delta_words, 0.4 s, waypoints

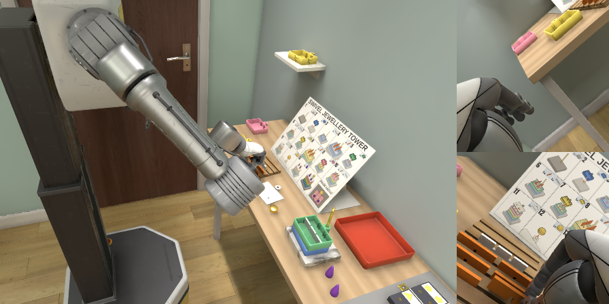R 134 698 883, 13 99 6, 90 -14 42, 0, tips 18 44 133, 18 57 136, 7 48 75, -11 43 66. L -266 717 1185, 11 99 9, -95 13 -28, 104, tips 9 10 133, 25 -112 135, 7 -113 135, -11 -113 131. Base. Camera 1550, 4 58 81, 100 -6 0

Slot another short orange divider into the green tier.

R right 18 up 34 near 40 tipnear 1 cw 13t505538477i510456471m500500495r500501495 L right 0 B500500500
